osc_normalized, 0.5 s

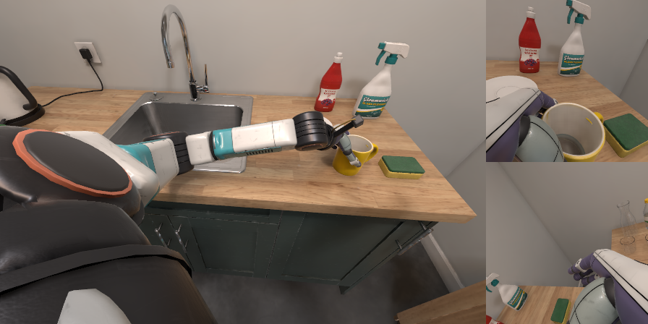R 491 -28 331, 52 74 -42, 76 -63 -18, 93, tips 15 -10 122, 21 103 119, 4 105 123, -13 105 119, -28 101 98. L 617 194 61, 45 -59 -67, -79 -62 1, 73, tips 16 -2 123, 21 -93 122, 4 -88 123, -12 -90 120, -28 -90 104. Camera 95 63 437, 47 55 -69, 77 -64 0

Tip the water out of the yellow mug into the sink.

[0.000, 0.000, 0.000, 0.000, 0.000, 0.000, -1.00, 0.000, 0.000, 0.000, 0.000, 0.000, 0.000, 0.000, 0.000, 0.000, 0.000, 0.000, 0.000, 0.000, 0.000, 0.000, -0.147, 0.268, 0.283, 0.004, -0.002, 0.023, -0.25, 0.000, -0.008, -0.003, -0.002, 0.008, 0.001, 0.000, 0.010, -0.003, 0.000, 0.040, 0.000, 0.000, 0.014, 0.007]
